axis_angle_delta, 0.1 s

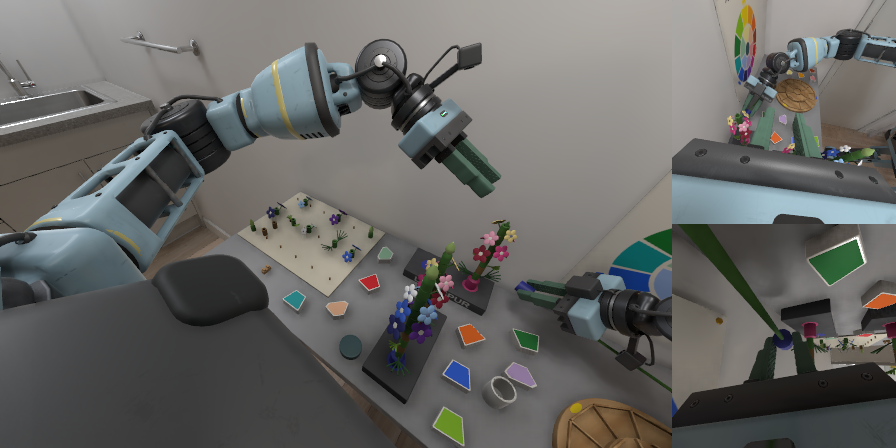R 663 -19 75, 26 73 -64, -97 18 -19, 24. L 538 121 330, 11 -86 -50, -99 -12 0, 27. Base. Head 44 42. Camera 177 58 523, 53 52 -67, 70 -71 0

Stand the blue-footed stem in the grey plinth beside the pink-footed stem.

right position: -1.0 0.5 2.0; rotation: -0.15 -0.73 0.67 9.7; gripper: 0.0
left position: 0.0 0.0 0.0
base: 0.0 0.0 0.0
